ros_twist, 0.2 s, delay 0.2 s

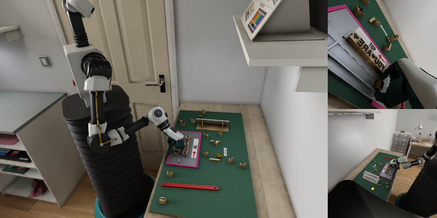R 264 -400 42, -23 -26 -94, 74 -67 1, 15, tips 15 26 124, 15 68 126, 7 45 63, -10 43 56, -22 42 51. Base. Camera -90 -1103 789, 34 78 -52, 89 -45 -9

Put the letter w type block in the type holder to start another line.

twist: {linear: {x: -0.001, y: -0.003, z: 0.009}, angular: {x: 0.00, y: 0.00, z: 0.00}}
gripper: {position: 0.017}
thumb: {thumb_x: 0.000, thumb_y: 0.000, thumb_z: 0.000}
index: {index_x: 0.000, index_y: 0.006, index_z: -0.001}
middle: {middle_x: 0.000, middle_y: 0.000, middle_z: 0.000}
ring: {ring_x: 0.000, ring_y: 0.000, ring_z: 0.000}
little: {little_x: 0.000, little_y: 0.000, little_z: 0.000}
cmd_vel: {linear: {x: 0.000, y: 0.000}, angular: {z: 0.00}}
